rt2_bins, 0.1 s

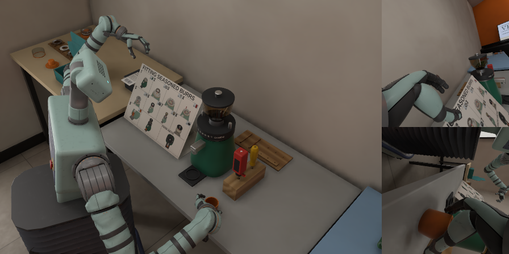R 475 -258 41, 70 31 -64, -41 91 -1, 79, tips 13 -7 104, 18 85 106, 3 85 106. L 401 406 371, 14 -60 -79, -89 27 -36, 49, tips 13 -8 105, 18 -70 106, 3 -70 105. Base. Camera 83 -1029 1193, 28 70 -66, 93 -36 1

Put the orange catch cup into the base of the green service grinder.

0 128 128 128 128 128 128 25 128 130 128 128 126 128 128 126 128 128 128 128 128 128 128 101 128 128 128 128 128 128 128 128 128 128 128 128
